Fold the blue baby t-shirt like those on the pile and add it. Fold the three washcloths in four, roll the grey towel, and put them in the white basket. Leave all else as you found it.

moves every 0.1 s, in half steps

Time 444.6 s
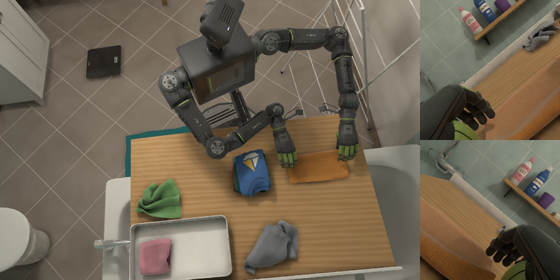C567 R544840360512588454522452415056t515512624i521583625m504582625r487583622l472584609e467806363 L597839364496588452508548587047t515484624i521422625m504423625r487424622l472421610e599800482

Lt500499500
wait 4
Rt500499501
R497496501 L496496503
R498494504502500501500 L496492503
R498492504503498499500 L498490504
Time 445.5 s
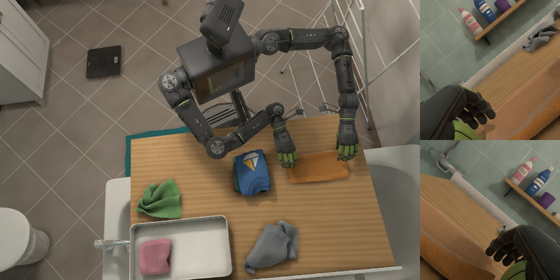C567 R544840360511588455523453415057t515511625i521582626m504582625r488583621l473585609e467806363 L597838364495588452508548587045t515484624i521423625m504423625r487423622l472421610e599800482

R498490504503498499500 L498490504
R498490504502498501500t500501499 L497492505
R498492504502498501500 L498492504
R498494504 L496494503
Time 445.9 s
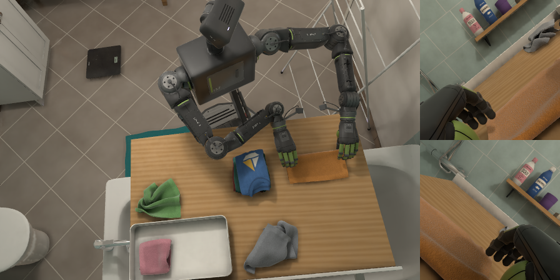C567 R544838360512589456524455414056t515512624i521582626m504582625r488583621l473585609e467805362 L597837365495588452508548587045t515484624i521423625m504423625r487423622l472421610e599799483

R497496501
L497496501
hold
R497496501500498500500 L497494501
R499480502504492500500 L498480504501502498500
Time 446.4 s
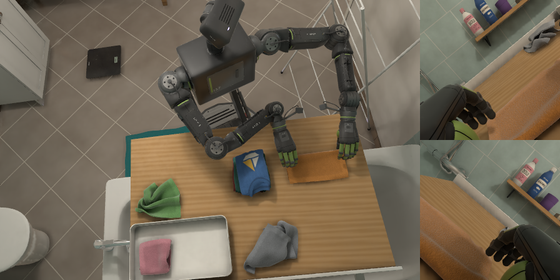C567 R544838361512589457526455414056t515512624i521582626m504582625r488583621l473585609e466805362 L597836365495588453508548588045t515484624i521423625m504423625r487423622l472421610e599798483

R501466503510484503500 L497466505503504499500
R501462503512480504500 L497462505503504499500
R504466500512478504500 L499464506503504499500
R510474499509476505500 L501468507503502499500
